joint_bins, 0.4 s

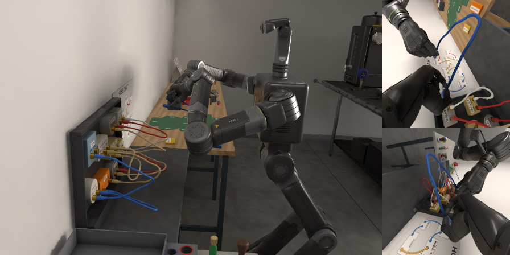R joints 82 67 -66 120 98 -49 -64, 460 -175 1147, 71 12 -69, -17 99 -1, 0, tips 18 37 107, 20 55 109, 7 45 63, -10 43 56, -22 41 51. L joints 68 15 -54 120 37 -91 -14, 458 -28 1145, 70 16 -69, -22 98 1, 0, tips 17 -37 106, 19 -55 109, 6 -45 62, -10 -43 56, -22 -42 51. Torso joints 347. Base. Camera 309 1445 1513, 3 -96 -29, -100 -4 4

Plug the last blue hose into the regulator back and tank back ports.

143 85 119 134 82 120 191 1 128 128 128 128 128 128 128 128 128 128 128 128 128 128 128 116 176 162 149 175 145 94 0 128 127 128 128 128 127 128 128 128 128 128 128 128 128 128 129 128 128 128
